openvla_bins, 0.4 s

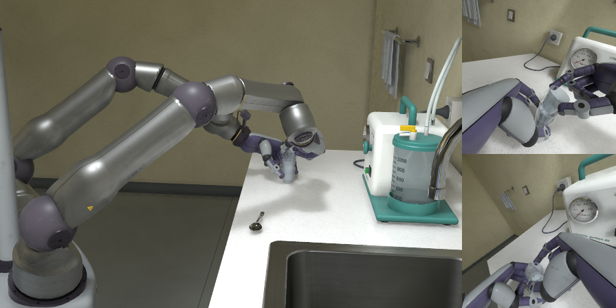R 170 -9 1657, -41 36 83, 89 -1 45, 12, tips 17 25 137, 25 75 138, 5 33 87, -11 28 77. L 155 51 1692, 46 79 -40, -76 12 -64, 11, tips 17 -27 137, 25 -74 138, 6 -33 87, -11 -29 77. Camera 525, 1 -96 -27

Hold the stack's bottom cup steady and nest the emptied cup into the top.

127 132 132 104 132 114 1 128 128 128 128 128 128 128 128 128 128 128 128 128 128 128 128 128 128 0 128 128 128 128 128 128 128 128 128 128 128 128
